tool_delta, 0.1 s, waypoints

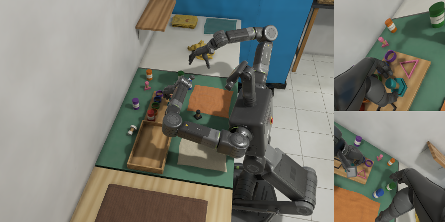R 186 1078 1467, 0 100 0, -92 0 39, 96, tips 15 -12 123, 21 106 124, 4 106 125, -13 107 122, -28 104 102. L 16 1266 1364, 0 100 0, 74 0 -67, 42, tips 15 -18 124, 24 -75 125, 6 -75 125, -10 -40 66, -22 -39 59. Base. Camera 1327, -1 71 71, 100 1 0

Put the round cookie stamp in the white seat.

R500500500500500500500 L500500470500500500499t500500500i500500500m500500500r500500499l500500500
